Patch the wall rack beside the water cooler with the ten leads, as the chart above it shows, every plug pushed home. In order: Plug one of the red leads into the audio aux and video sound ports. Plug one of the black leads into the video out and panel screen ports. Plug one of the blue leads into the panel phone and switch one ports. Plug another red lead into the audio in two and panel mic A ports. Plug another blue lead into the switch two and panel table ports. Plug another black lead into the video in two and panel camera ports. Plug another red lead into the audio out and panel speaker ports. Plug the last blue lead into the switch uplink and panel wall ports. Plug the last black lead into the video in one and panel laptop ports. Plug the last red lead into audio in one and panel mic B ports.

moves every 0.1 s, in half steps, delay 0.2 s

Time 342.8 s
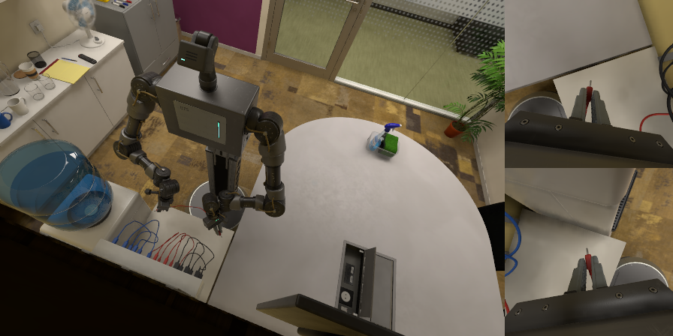C558 R405814372462591482475509596011e367757432 L487814342520589460419491442011e552755361

R509456495499466492500 L480456503502536506500e520498510
R504452494498466494500 L476452504499536504500
R502448493499468496500 L472446504498538505500
R501440491498470501500 L465440504496538506500
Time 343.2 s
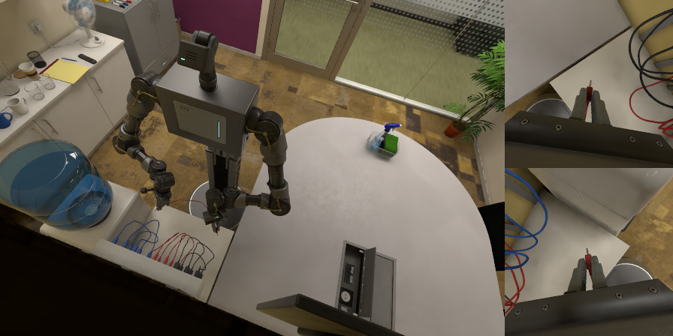C558 R407805371474593473451512587011e365757439 L483804343504591459407489465011e558755363

R499436492497472503500 L460436506493538505500
R495432491494474506500 L455432505491536505500
R492428490494476506500 L451428505489536506500
R489424487493476509500 L442424497487534507500
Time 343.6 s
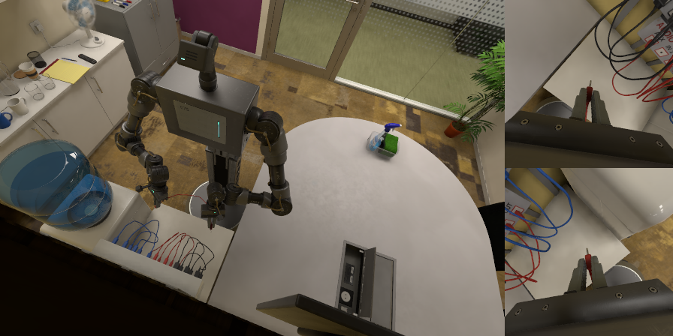C558 R407792369482592466434514573011e365757442 L476792344490590457401485492011e558754362

R487426481491476512500 L434424483485532505500
R484432472492476513500 L428428464485526501500
R481440464492478513500 L426436448484520497500
R481452460490482514500 L427446433483514493500
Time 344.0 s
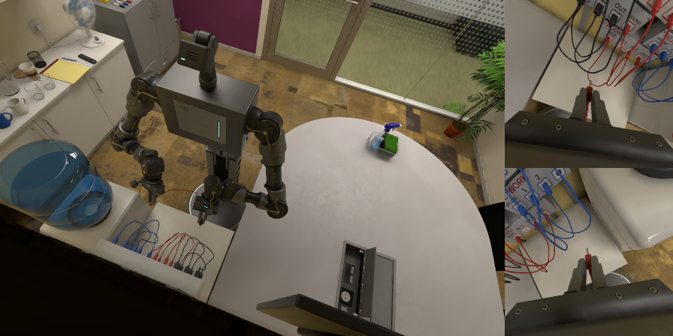C558 R405777367483589458421513559011e362755439 L464776343475585454404481519011e551754359

R481462458490484514500 L428456424482508492500
R480468456492484513500 L431460419484506491500
R480470456492484513500 L433466420486504490500
R481470458492486513500 L436490423486504490500
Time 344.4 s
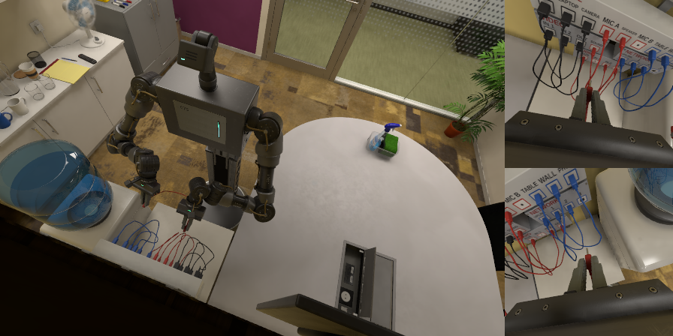C558 R401766359480584450412507547011e360752433 L449765330473580447406489531011e534752353

R481474460491488512500 L443518429487502492500
R486482467494490506500 L462558454494502494500
R492490477 L484588478
R497496486 L498604494502500499500
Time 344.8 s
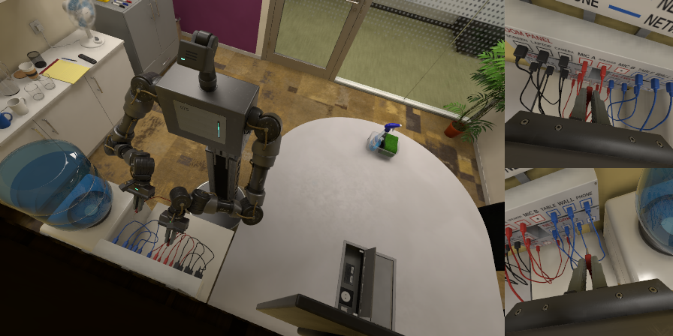C558 R397760350479580443407501537011e359751428 L436763314477577440406499534011e521748348

R498496488501500502500 L504604501504498501500
R498498488 L503604501
R495498487 L499602498504500501500
R491498482496500501500 L499592490
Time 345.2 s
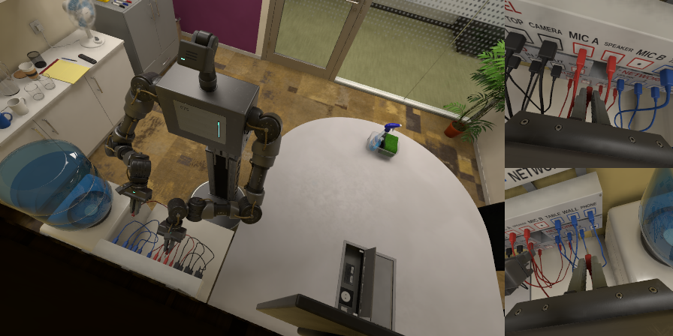C558 R396759346479579442406500535011e360751427 L433782311479578440406501534011e521750351

R492496477493500505500 L496574482
R492494477491500505500 L496558478
R493496481493500505500 L498542482
R496498489 L500524489
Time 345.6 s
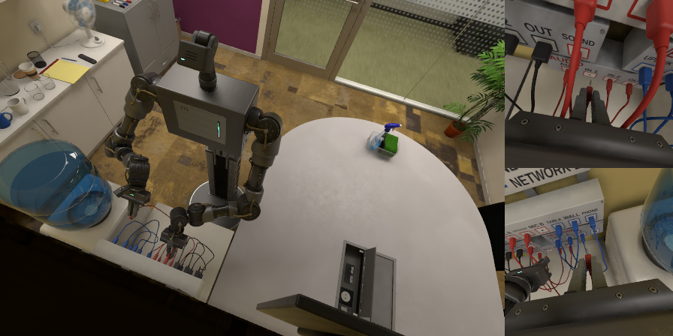C558 R394758342478577440406500535011e360751425 L432800308479579442406500534011e520753356

hold
hold
hold
hold
